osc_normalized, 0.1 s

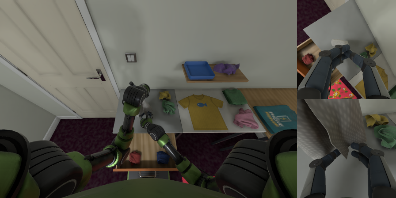R 477 17 916, 86 1 -52, 1 -100 0, 22, tips 0 -20 145, 12 19 146, -12 19 147. L 494 54 1140, 38 18 -91, 75 -64 19, 0, tips 0 2 143, 12 0 145, -12 0 145. Base. Head 0 55. Camera 105 0 1668, 57 0 -82, 0 -100 0

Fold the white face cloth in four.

[0.000, 0.000, 0.000, 0.000, 0.000, 0.000, 0.78, 0.000, 0.012, 0.000, 0.000, -0.012, 0.000, 0.000, -0.008, 0.000, 0.000, 0.000, 0.000, 0.000, 0.000, 0.000, 1.00, 0.000, 0.000, 0.000, 0.000, 0.000, 0.000, 0.000, 0.000, 0.000, 0.000, 0.000, 0.000, 0.000, 0.000]
